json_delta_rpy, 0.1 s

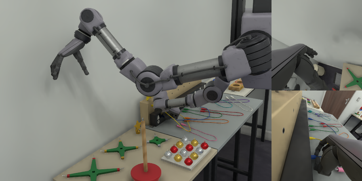R 481 -431 16, 22 -16 -96, -73 -68 -6, 0, tips 13 38 108, 21 52 111, 5 45 63, -12 43 56, -28 40 51. L 694 237 497, -6 9 -99, -86 -51 1, 96, tips 15 12 123, 26 -105 124, 5 -106 125, -16 -106 122, -40 -102 103. Base. Camera 62 1173 806, 35 -88 -34, -94 -34 -6

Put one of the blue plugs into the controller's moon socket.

{"right": {"position": {"x": -1.1, "y": 0.0, "z": -0.3}, "thumb": {"thumb_x": 0.0, "thumb_y": -1.9, "thumb_z": 0.0}, "index": {"index_x": 0.0, "index_y": 0.9, "index_z": 1.0}, "ring": {"ring_x": -0.1, "ring_y": 0.0, "ring_z": 1.1}}}
